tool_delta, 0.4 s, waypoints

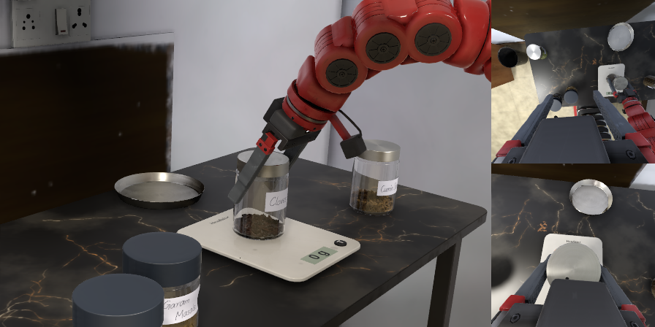R 34 348 1001, -40 86 31, 62 0 79, 73. L -171 33 850, 0 100 0, 62 0 79, 80. Camera 1180, 2 30 95, 100 -6 0

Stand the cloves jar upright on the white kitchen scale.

R497500505500500500483 L500500500500500500500
